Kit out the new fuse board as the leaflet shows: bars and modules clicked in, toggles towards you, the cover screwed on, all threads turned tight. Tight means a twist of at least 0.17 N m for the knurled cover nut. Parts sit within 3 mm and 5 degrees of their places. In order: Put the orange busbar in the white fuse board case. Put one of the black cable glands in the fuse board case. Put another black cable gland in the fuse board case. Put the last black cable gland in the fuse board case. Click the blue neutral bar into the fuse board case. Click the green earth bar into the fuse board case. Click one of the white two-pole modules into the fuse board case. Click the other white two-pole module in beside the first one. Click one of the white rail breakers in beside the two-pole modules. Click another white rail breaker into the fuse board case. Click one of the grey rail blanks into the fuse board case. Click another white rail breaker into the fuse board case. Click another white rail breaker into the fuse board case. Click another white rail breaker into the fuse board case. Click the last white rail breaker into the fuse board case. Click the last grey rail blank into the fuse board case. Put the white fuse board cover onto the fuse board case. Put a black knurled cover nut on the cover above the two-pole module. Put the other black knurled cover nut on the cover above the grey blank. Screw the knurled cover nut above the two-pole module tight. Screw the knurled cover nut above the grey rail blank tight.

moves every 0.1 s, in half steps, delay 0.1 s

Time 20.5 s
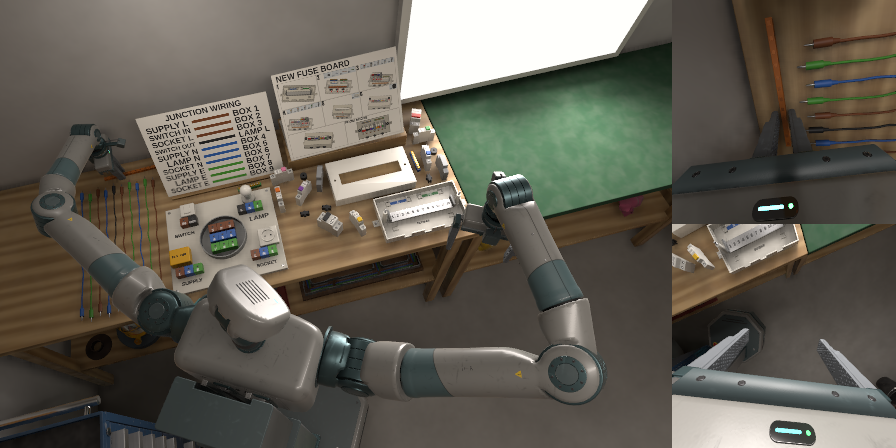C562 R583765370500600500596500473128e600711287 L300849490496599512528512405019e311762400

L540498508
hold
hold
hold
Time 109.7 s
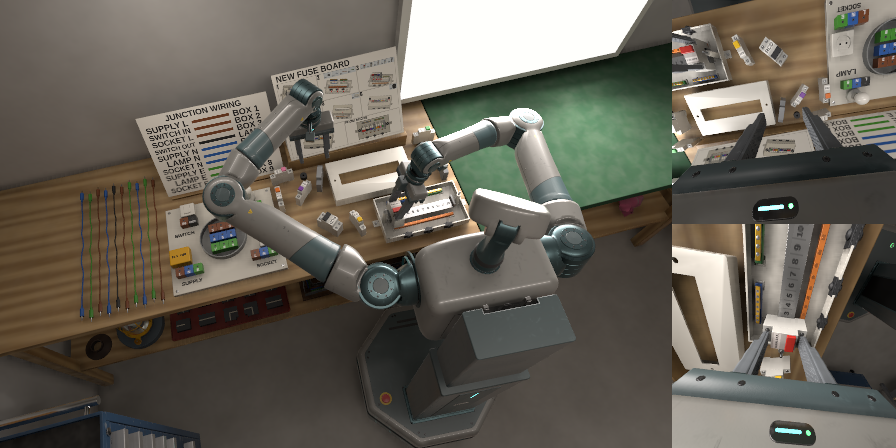C562 R542832439475597493525500403056e636779476 L478796463500600500402500481057e428744396

R502492501 L535608396500574500500
R504476502 L540620380500584500500
R513450505 L541622376500586500500
R529428512502500496500 L541616383500580500500e475552452
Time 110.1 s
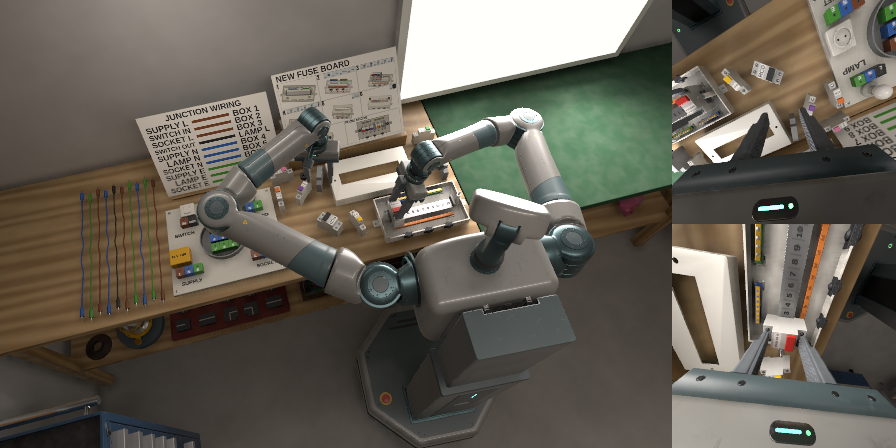C562 R542830439475597493525499403056e636778477 L483812448500600500402500519057e423754387

R560410532503500493500 L533592406500564500500
R592400550505500489500 L525566430498546499500
R618396565504500486500e602414495 L517536459498528499500
R632396573504500484500e611416488 L509518478
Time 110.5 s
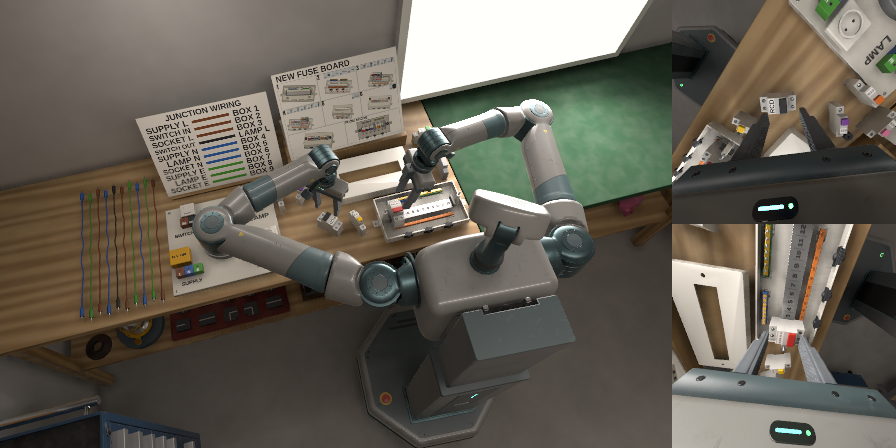C562 R551817445479598495525500403056e646767477 L488827434500600500414499551057e420759383

R639404576503500484500
R641418577503500482500
R641444577503500482500
R640466579505500483500e612464467
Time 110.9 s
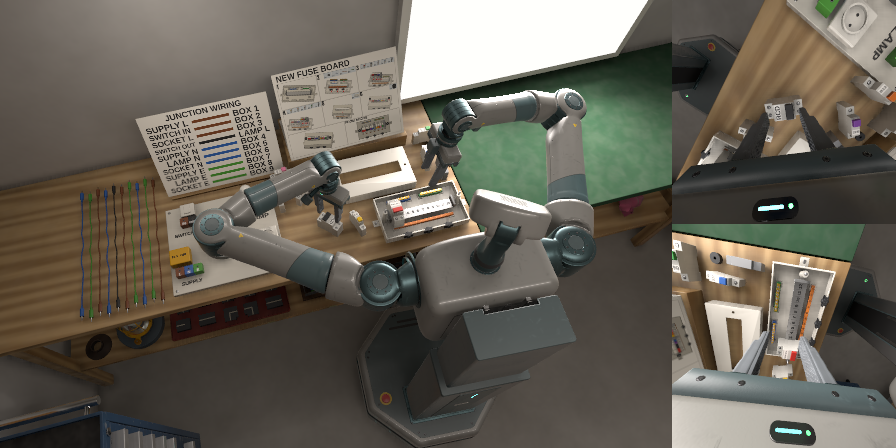C562 R572803457487599496525500403056e664757474 L488828432500600500416500554057e420759382

R639484578505500483500e610462462
R632492573505500483500e601472462
R610498559504500484500e576484469
R582500543e554486475
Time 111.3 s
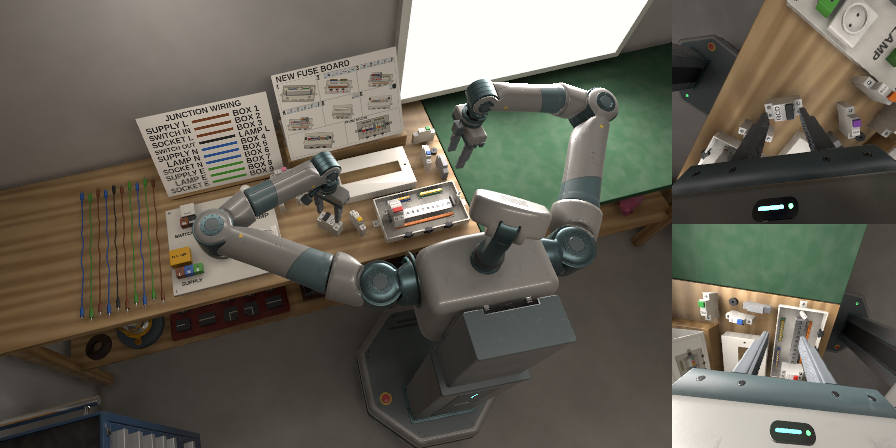C562 R593800469496600499525500403056e680752468 L488828432500600500416500554057e420759382

R548498525e529484484
hold
R510498502
hold
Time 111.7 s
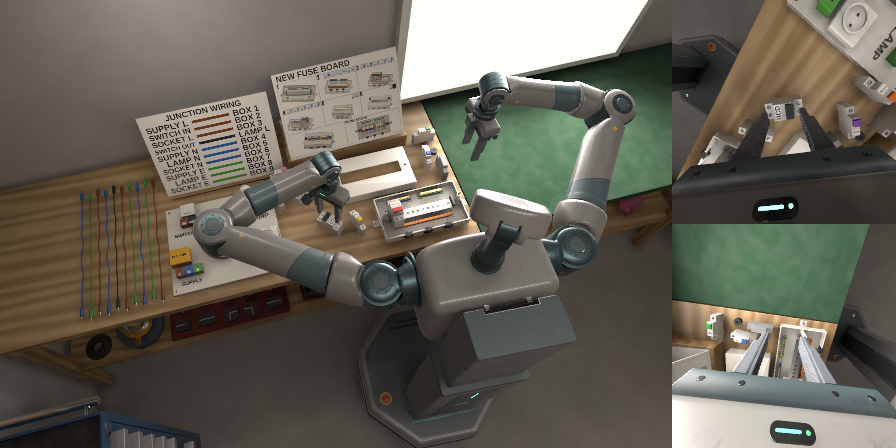C562 R601800473499600499525500403056e684750466 L488828432500600500416500554057e420759382

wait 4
R500500500 L500498500
hold
hold
L501498498
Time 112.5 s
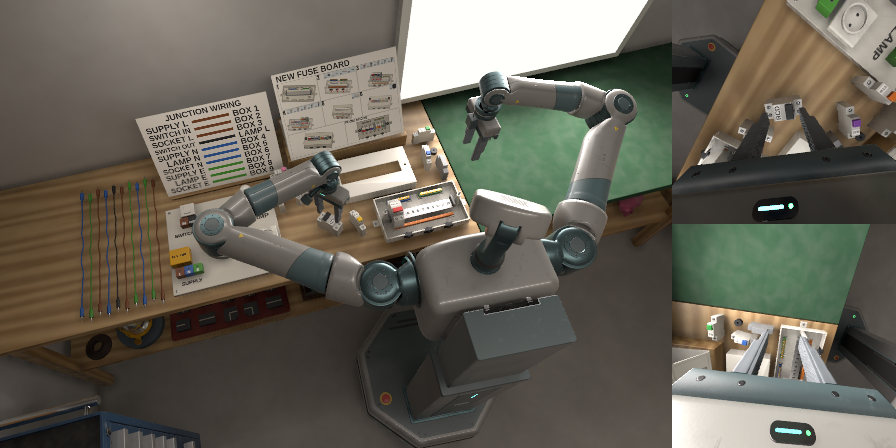C562 R601800473499600500525500403056e684750466 L488828432500600500416500554057e420759382

hold
hold
L502516496
L502534496
L502550496
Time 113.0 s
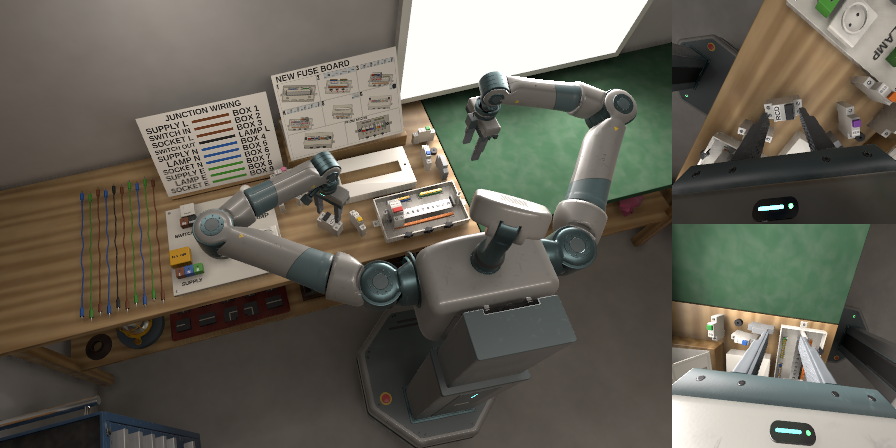C562 R601800473499600500525500403056e684750466 L488830432500600500416500554057e420760382

L501552498
L502538496
hold
R502498496
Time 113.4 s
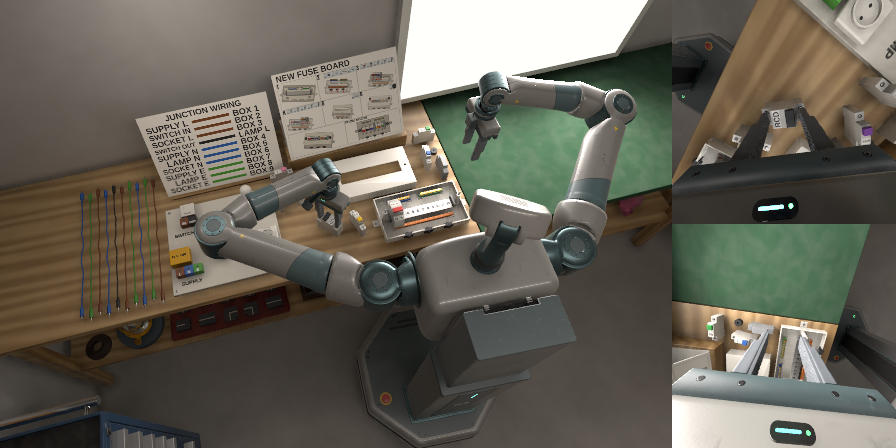C562 R601800473499600500525500403056e684750466 L488837432500600500416500554057e420764382

L501500498
hold
hold
L501498498500500500460
L501498498500500500460
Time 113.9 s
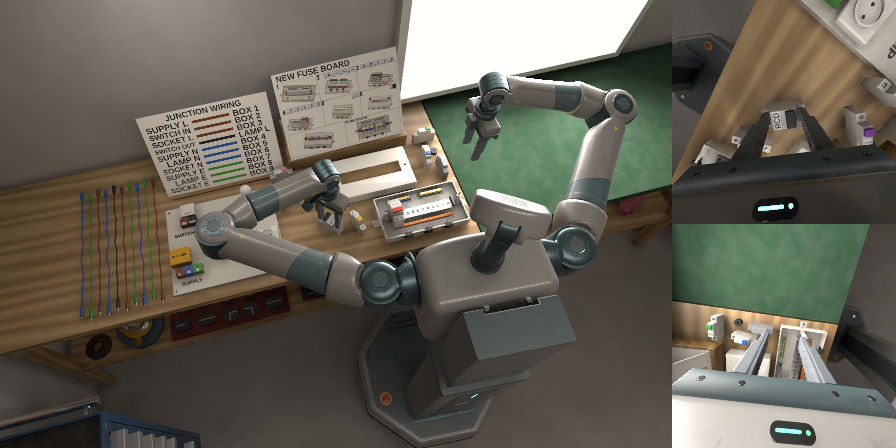C562 R601800473499600500525500403056e684750466 L488838432500600500416500554057e420764382

L501498498500500500460
L501498498500500500490
R504498500 L501496498500500500490
R523498512501500498500 L501480498500500500490
R546498524 L503458499500498500500
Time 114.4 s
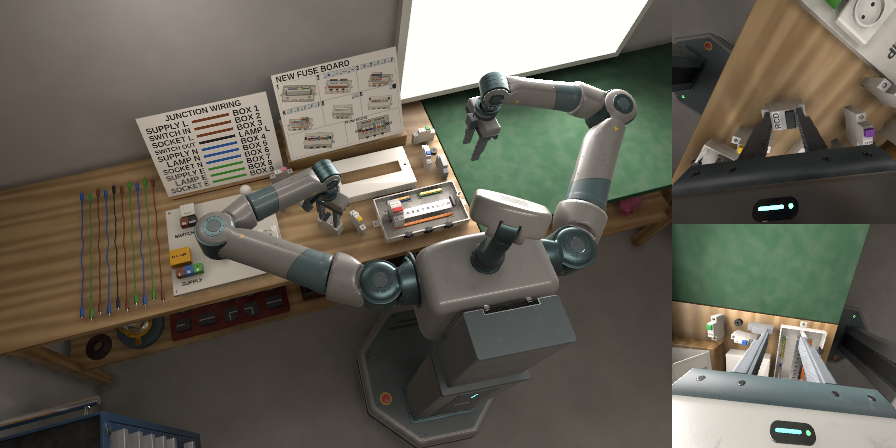C562 R601800474499600500525500403056e684750466 L488837432500600499416500554044e420764382

R564498534 L514418502500488500500
R570498536501500498500 L529386504500472500500e513444525
R554500527 L555370508502446501500e528430553
L579374509500420500500e539420573
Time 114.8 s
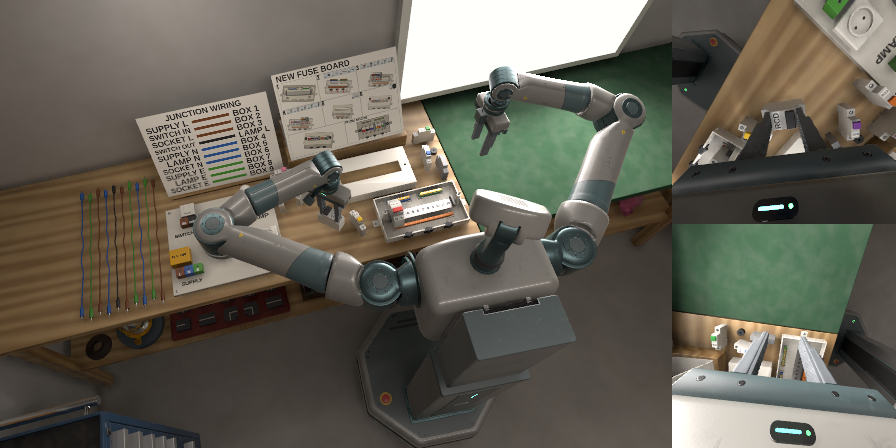C562 R610800479500600500525500403056e691752462 L491823433500600500410500543044e421757385

R516500504 L597406513500402500500e552428594
L605440514500390500500e561436602
L609470514500386500500e567448604
L611486514501384498500e573452600
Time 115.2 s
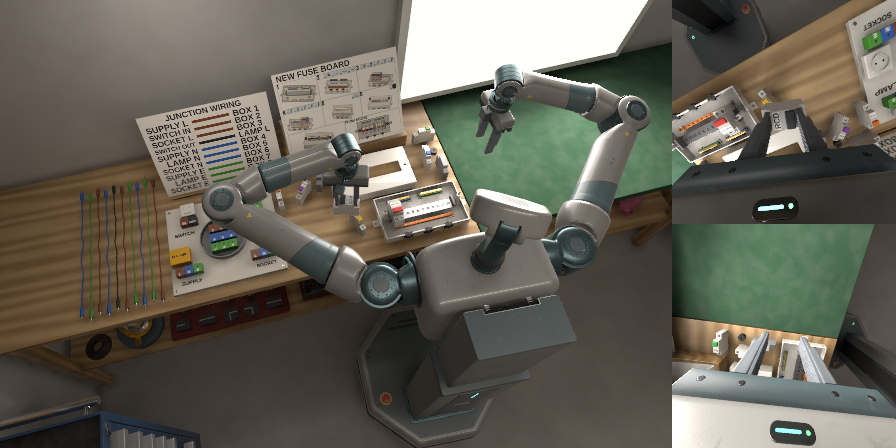C562 R612800480501600500525500403056e693752462 L506811435499600500401499490044e430746400

L613494515501382498500e578454598
L611498514501382498500e584454594
L611498514501382498500e590456590
L611496514501382498500e594456585
